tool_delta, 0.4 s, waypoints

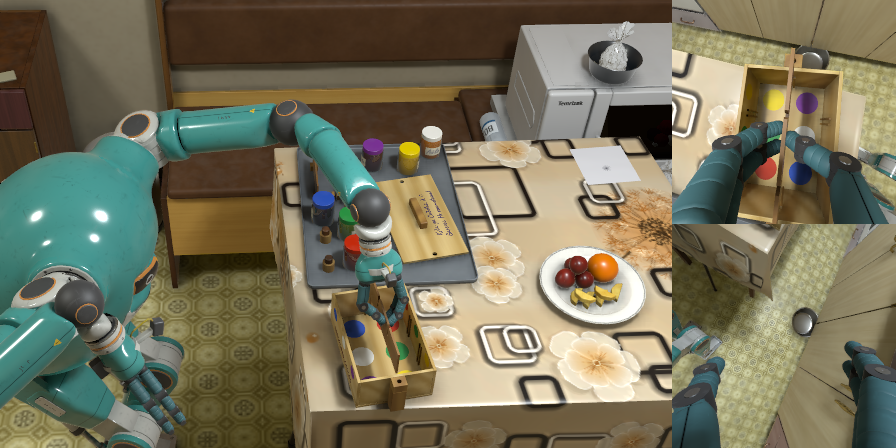R -255 1258 878, 39 92 -6, 53 -28 -80, 126, tips 0 -75 146, 12 74 147, -12 74 147. L 142 1357 1144, 17 93 -33, -96 8 -28, 0, tips 0 8 144, 12 -7 146, -12 -7 146. Base. Camera 2241, 2 70 72, 100 -3 0

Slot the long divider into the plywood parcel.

R500500500 L494501516t500480489i500520489m500521489 B500500500
